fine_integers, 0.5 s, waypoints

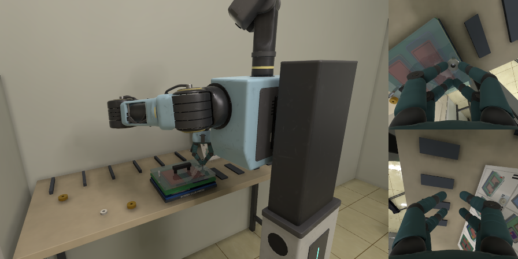R 358 -182 923, 0 0 -100, 100 5 0, 22, tips 18 -19 131, 19 19 131, -19 19 131, -19 -19 131. L 311 16 899, 0 0 -100, -61 -80 0, 16, tips 19 16 131, 19 -17 131, -19 -7 131, -19 6 131. Base. Camera -348 529 1267, 78 -56 -27, -59 -81 -1
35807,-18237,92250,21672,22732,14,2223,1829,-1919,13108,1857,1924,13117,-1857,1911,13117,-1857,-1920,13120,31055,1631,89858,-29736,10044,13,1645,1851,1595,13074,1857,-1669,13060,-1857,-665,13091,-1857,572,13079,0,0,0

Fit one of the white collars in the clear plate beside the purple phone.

35812,-18247,92245,21777,22580,129,2207,1830,-1901,13077,1857,1921,13081,-1857,1927,13062,-1857,-1937,13066,31094,1612,89127,-29758,10080,66,198,1851,1245,12976,1857,-1201,12938,-1857,-74,12859,-1857,-44,12825,4,-25,5
